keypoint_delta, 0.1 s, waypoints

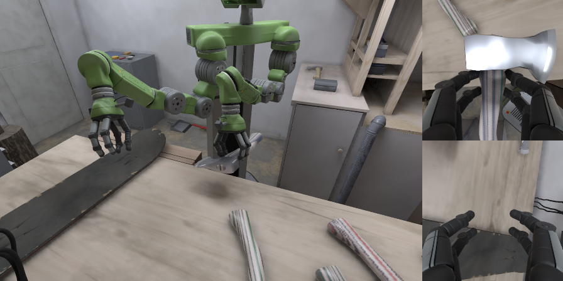R -291 368 525, 20 84 -51, -16 -48 -86, 62, tips 18 -39 147, 18 39 147, -18 39 147, -18 -39 147. L 64 455 591, 3 93 -37, -83 23 51, 40, tips 19 27 146, 18 -29 146, -18 -27 146, -18 25 146. Camera 562, -1 55 84, 100 2 0

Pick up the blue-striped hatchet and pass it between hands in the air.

R580505462495506517543500509t500499500i500500500m500500500r500500500 L544496541527471428500460451t499471488i500543479m500543478r500458477
